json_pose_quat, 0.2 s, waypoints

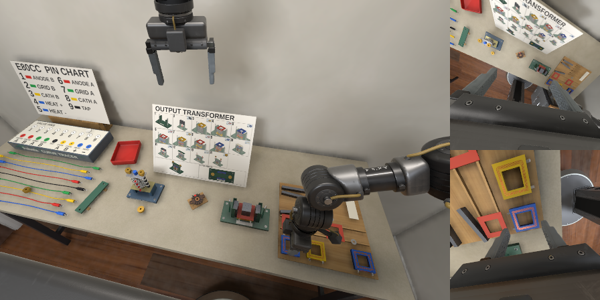R 377 -154 59, 0 0 -100, -100 1 0, 65. L 539 194 499, 0 0 -100, 24 -97 0, 110. Base. Camera 127 15 734, 65 14 -74, 20 -98 0
{"right": {"position": [0.377, -0.154, 0.059], "rotation": [0.001, 0.704, -0.710, -0.001], "gripper": 0.065}, "left": {"position": [0.539, 0.194, 0.499], "rotation": [0.001, 0.993, 0.120, 0.000], "gripper": 0.110}, "base": [0.000, 0.000, 0.000]}

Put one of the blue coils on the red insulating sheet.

{"right": {"position": [0.374, -0.160, 0.041], "rotation": [-0.001, 0.709, -0.706, 0.002]}, "left": {"position": [0.538, 0.194, 0.499], "rotation": [0.001, 0.993, 0.116, 0.001]}, "base": [0.001, 0.000, -0.001]}
